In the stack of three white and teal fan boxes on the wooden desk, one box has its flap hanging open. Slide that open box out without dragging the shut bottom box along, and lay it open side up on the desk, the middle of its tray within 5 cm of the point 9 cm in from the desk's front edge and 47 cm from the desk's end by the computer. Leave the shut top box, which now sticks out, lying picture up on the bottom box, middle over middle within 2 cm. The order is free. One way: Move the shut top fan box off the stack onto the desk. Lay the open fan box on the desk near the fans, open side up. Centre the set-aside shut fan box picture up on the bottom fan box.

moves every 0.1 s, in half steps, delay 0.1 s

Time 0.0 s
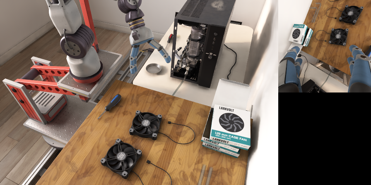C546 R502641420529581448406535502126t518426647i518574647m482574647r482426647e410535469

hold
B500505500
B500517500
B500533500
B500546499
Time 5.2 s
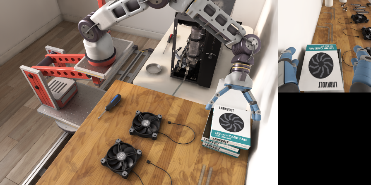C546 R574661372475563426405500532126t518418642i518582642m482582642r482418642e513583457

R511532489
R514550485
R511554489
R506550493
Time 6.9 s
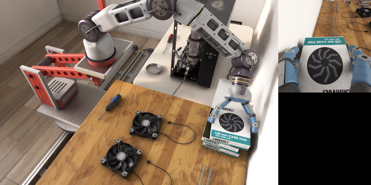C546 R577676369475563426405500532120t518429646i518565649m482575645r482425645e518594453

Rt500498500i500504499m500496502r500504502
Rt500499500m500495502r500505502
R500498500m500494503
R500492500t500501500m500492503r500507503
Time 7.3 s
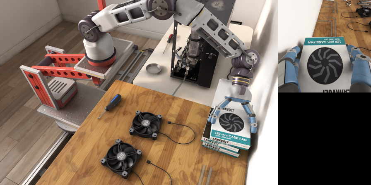C546 R577675369475563427405500532125t518429646i518570647m482576645r482425645e518593453

R500482500r500508503
R500474500m500491503r500509503
R493468504m500491503r500510503
R479466509m500490503r500510503
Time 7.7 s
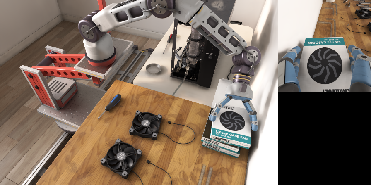C546 R577671369475563426405500532125t518429646i518570647m482575645r482425645e517590454

R469472514m500489504r500511504
R469484514r500511504
R478494511m500488504r500512504
R490498506500500500500r500513504
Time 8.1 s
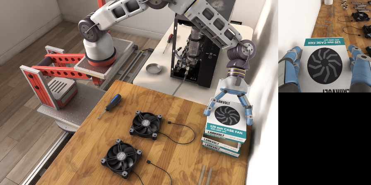C546 R571667372475563426405500532125t518429646i518570647m482574645r482426645e513583456

Rm500487504
Rm500486504r500514504
R500500500r500514505
R494500507m500485505r500515505
R485500519500502500500m500485505
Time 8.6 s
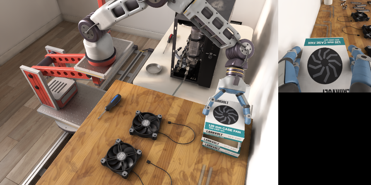C546 R570667372475563426405500532125t518429646i518570647m482574645r482426645e512582457

R472498534500504500500m500484505r500516505
R460498547500504500500r500517505
R451498559500506500500m500483505
R442500569500508500500m500482505r500518505
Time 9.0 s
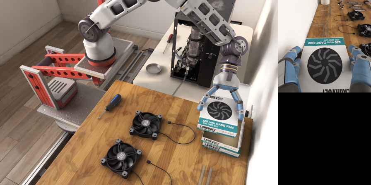C546 R562666382473563427406500535125t518429646i518570647m482574645r482426646e508574462

R438500576502508501500r500519505
R435500578502508501500m500481505
R438508576502508501500r500520505
R438520574500508500500m500480505
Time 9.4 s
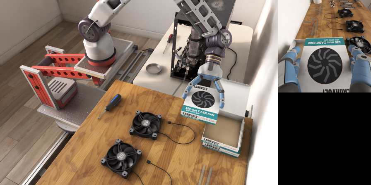C546 R550667396470563428408501539125t518429646i518570647m482574645r482427646e502564470

R450544561500508500500m500479506r500520506
R467570539r500521506
R482582520m500478506
R493576509r500522506
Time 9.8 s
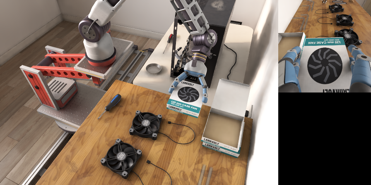C546 R540678407467563429409501543125t518429646i518570647m482574646r482426646e506566471

R499562502m500477506
R500546500r500523506
R500528500m500476506
Rr500524506
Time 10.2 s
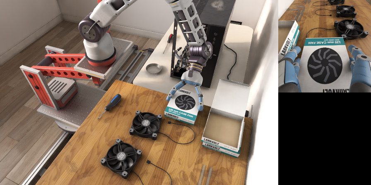C546 R540691408467563430410500543125t518429646i518570647m482574646r482427646e511573470

Rm500475506
Rr500525506
Rm500474506
Rr500526506
Rt500498500i500503500m500475507r500524507
Rt500494499i500506498m500479507r500520507
Rt500491497i500509496m500484505r500516505
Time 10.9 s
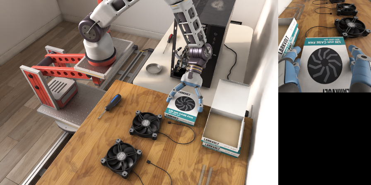C546 R540691408467563430410500543126t518428646i518572647m482573646r482426646e511573469

Rt500491496i500509495m500488504r500512504
R500502500m500489503r500511503
Rm500491503r500509503
Rm500492502r500508502
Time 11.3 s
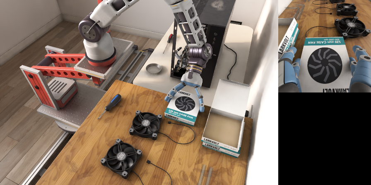C546 R540691408467563430410501543126t518418642i518582642m482574646r482425645e511573469

Rm500494502r500507502
Rm500495501r500505501
Rm500497501r500504501
Rm500498501r500502501
Rm500499500r500501500
Rm500501500r500499500
Rm500501500r500499500
Rm500502499r500498499
Rm500503499r500497499
R501498498m500504498r500496498
R501484498m500504498r500496498
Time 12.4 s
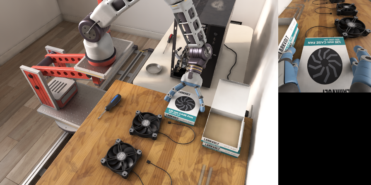C546 R540691408467563430410500543126t518418642i518582642m482579643r482421643e511573469

R500468500
R502448501
R507436496
R523428485
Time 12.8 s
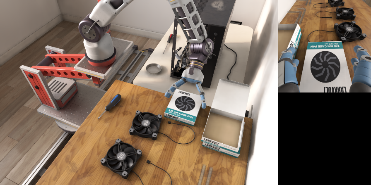C546 R540681407467563430410501543126t518418642i518582642m482582642r482419642e506567471

R539432471
R557450460
R571472451502500501500
R579490447
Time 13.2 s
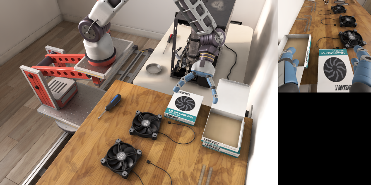C546 R552670400467564430410500543126t518418642i518582642m482582642r482419642e506568469

R577498445
R577504445
R577504446501498498500
R569504453
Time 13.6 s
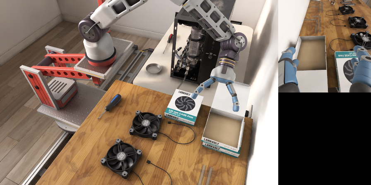C546 R569670388467564431410499543126t518418642i518582642m482582642r482418642e515581463

R557502460
R543502470
R531500479
R516500488
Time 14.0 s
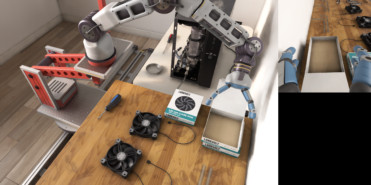C546 R579670381467565431410500543126t518418642i518582642m482582642r482418642e520592459

hold
hold
hold
R494514498t500499499m500501499r500499499
R489530495500498500500
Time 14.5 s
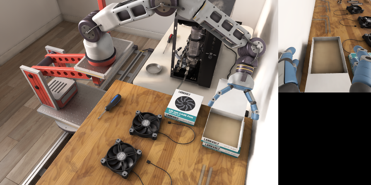C546 R579671381468564431409500542126t518418642i518582642m482582642r482418642e520593459

R486546492
R487552494i500501500m500501500r500499500
R491548495
R496536499
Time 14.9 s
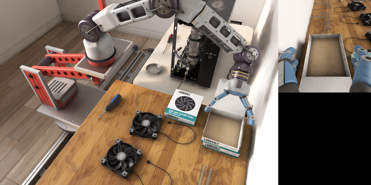C546 R577680379468564430409500542126t518417641i518583642m482583641r482417641e521596457

R498520499
hold
R500500500
hold
